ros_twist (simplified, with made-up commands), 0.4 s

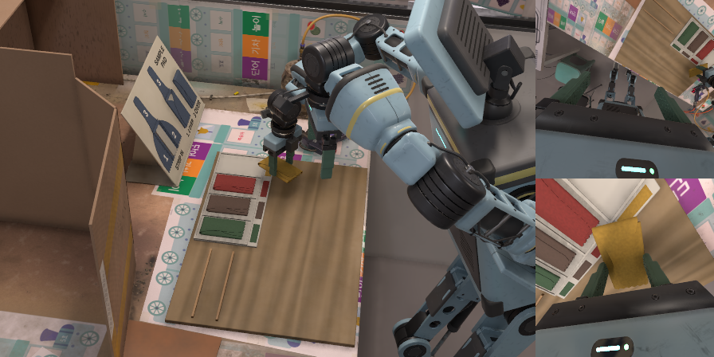R 399 -461 850, 0 1 -100, -78 -63 -1, 59. L 433 68 1325, 0 0 -100, 0 -100 0, 110. Base. Camera 735 1190 2251, -14 -75 -65, -99 16 3

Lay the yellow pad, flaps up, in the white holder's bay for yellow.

right_twist: {linear: {x: 0.149, y: -0.174, z: -0.026}, angular: {x: -0.01, y: -0.01, z: 0.91}}
right_gripper: {position: 0.056}
left_twist: {linear: {x: 0.000, y: 0.000, z: 0.000}, angular: {x: 0.00, y: 0.00, z: 0.00}}
left_gripper: {position: 0.110}
cmd_vel: {linear: {x: 0.000, y: 0.000}, angular: {z: 0.000}}
